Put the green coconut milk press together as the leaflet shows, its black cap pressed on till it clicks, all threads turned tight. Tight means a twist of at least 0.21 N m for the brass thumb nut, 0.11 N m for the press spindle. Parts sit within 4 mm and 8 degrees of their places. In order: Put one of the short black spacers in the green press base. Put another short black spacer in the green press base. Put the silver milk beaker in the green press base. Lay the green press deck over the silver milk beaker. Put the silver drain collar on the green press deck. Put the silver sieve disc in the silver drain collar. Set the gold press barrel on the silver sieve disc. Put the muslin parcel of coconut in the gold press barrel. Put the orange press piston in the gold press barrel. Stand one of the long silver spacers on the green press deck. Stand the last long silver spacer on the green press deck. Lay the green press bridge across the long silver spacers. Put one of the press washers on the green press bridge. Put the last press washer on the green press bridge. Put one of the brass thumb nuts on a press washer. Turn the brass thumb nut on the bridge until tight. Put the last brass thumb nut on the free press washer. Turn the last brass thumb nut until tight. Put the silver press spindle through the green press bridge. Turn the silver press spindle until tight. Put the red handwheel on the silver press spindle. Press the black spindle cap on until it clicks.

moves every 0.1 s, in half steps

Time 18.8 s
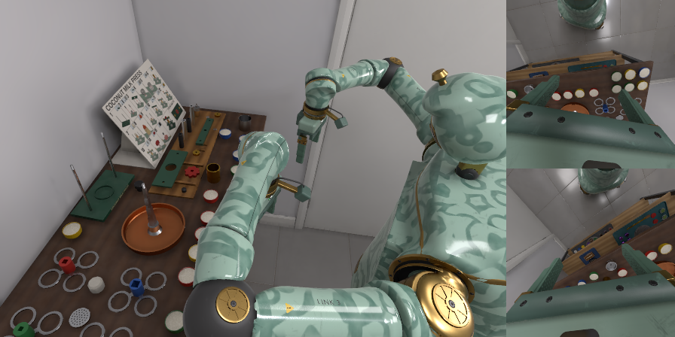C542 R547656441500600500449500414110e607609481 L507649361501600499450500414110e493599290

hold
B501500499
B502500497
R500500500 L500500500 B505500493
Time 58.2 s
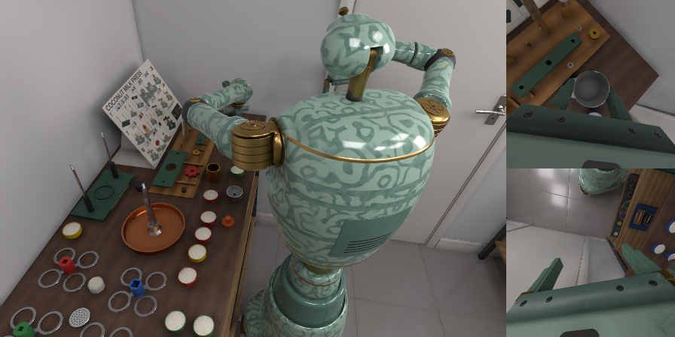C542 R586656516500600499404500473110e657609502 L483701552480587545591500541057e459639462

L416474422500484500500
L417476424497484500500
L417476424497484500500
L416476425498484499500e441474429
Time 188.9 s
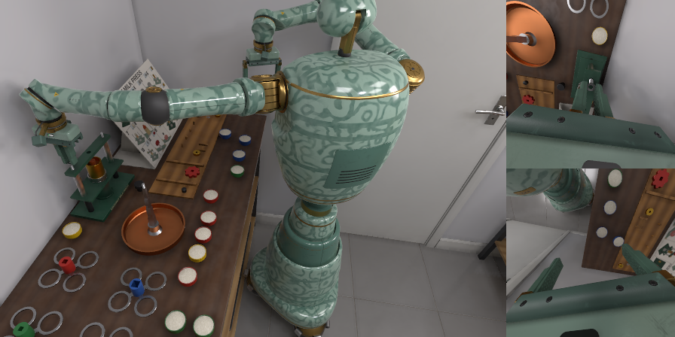C542 R513648532500600500403500474110e583586550 L370666432501600500402501520014e442612427

L500512500
L501512498
L503510500
L502506501
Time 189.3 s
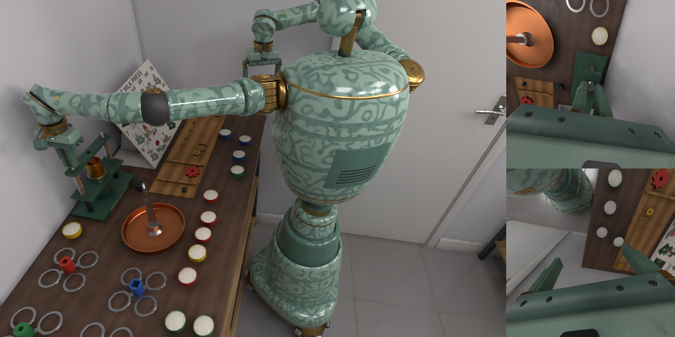C542 R513648532500600500403500474110e583586550 L370669431501600500402501520014e442612427

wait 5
L502498501
hold
L503498502
hold
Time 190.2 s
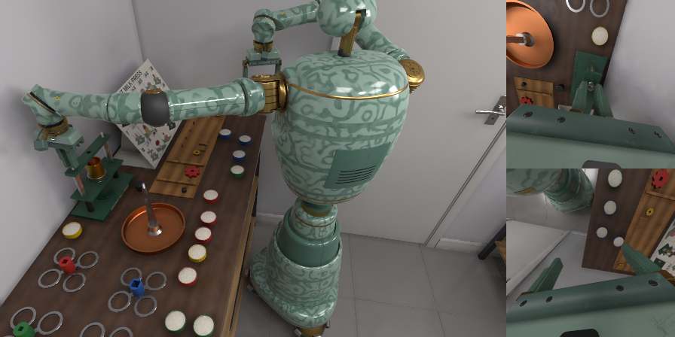C542 R513648532500600500403500474110e583586550 L370669431501600500402501520014e442612427

hold
L503506502
L503514502
L502514501
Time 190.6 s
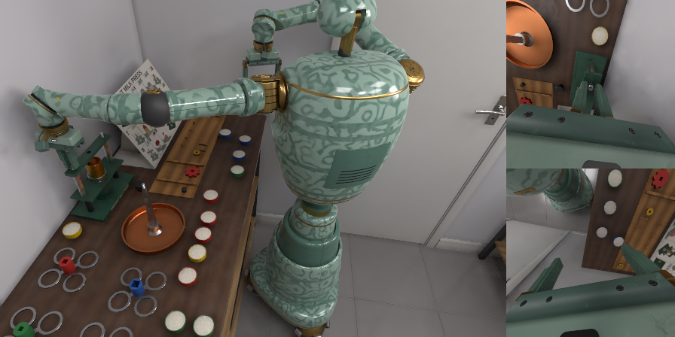C542 R513648532500600500403500474110e583586550 L370670431500600500402500520014e442613426

L502512501
hold
hold
hold
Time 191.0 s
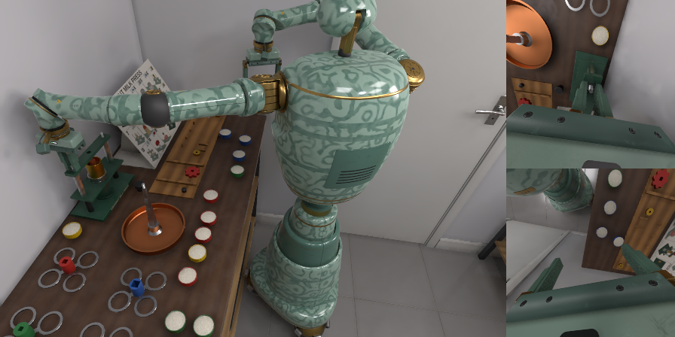C542 R513648532500600500403500474110e583586550 L370672431501600500402501520014e442613427

L502500501500500500513
hold
hold
hold
L502494501
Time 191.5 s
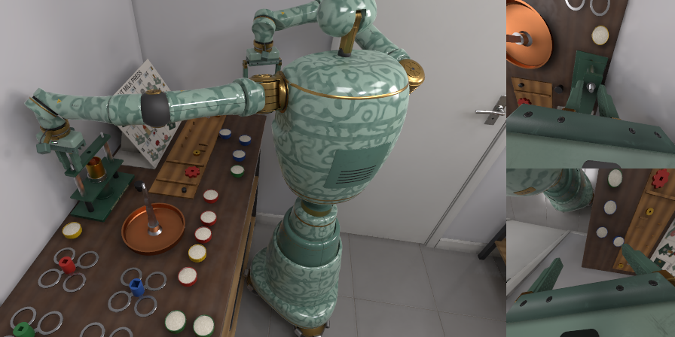C542 R513648532500600500403500474110e583586550 L370672432501600500402501520027e442613427

L503486502
L507476510
L514472524
L525476542
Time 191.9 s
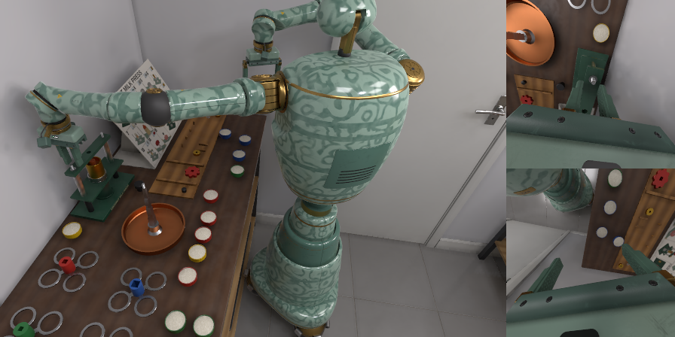C542 R513648532500600500403500474110e583586550 L372668435501600500402501520027e443611425

L536480561e517486475
L544488577
L552498590
L554508597
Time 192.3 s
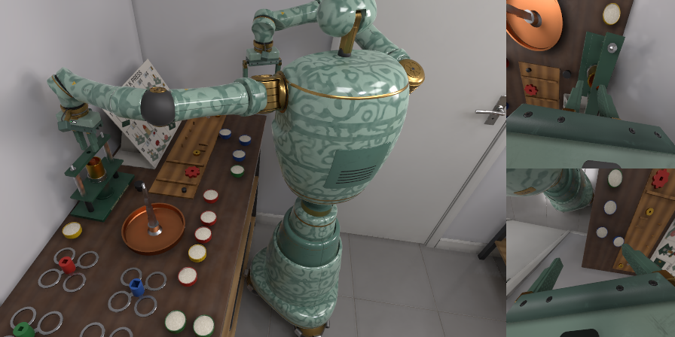C542 R513648532500600500403500474110e583586550 L379665447500600499402500520027e446608421

L555510598
L557508600
L557508600
L555510598
